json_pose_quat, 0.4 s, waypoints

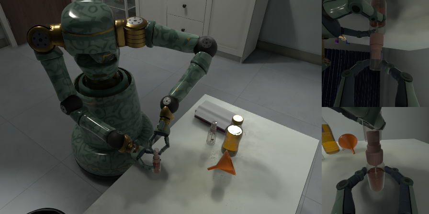R 494 187 41, 64 76 -14, 76 -64 0, 24, tips 0 -17 96, 0 18 97. L 496 189 105, 77 -40 -50, 47 88 1, 15, tips 0 14 96, 0 -12 96. Camera 1008 124 730, -76 12 -64, 16 99 0
{"right": {"position": [0.494, 0.187, 0.041], "rotation": [0.275, -0.683, -0.319, -0.596], "gripper": 0.024, "thumb": [0.000, -0.017, 0.096], "index": [0.000, 0.018, 0.097]}, "left": {"position": [0.496, 0.189, 0.105], "rotation": [0.484, 0.210, 0.841, -0.116], "gripper": 0.015, "thumb": [0.000, 0.014, 0.096], "index": [0.000, -0.012, 0.096]}}

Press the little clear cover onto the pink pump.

{"right": {"position": [0.494, 0.187, 0.040], "rotation": [0.279, -0.682, -0.319, -0.596], "gripper": 0.009, "thumb": [0.000, -0.007, 0.093], "index": [0.000, 0.002, 0.091]}, "left": {"position": [0.496, 0.188, 0.101], "rotation": [0.486, 0.207, 0.840, -0.123], "gripper": 0.000, "thumb": [0.000, 0.005, 0.093], "index": [0.000, 0.002, 0.090]}}
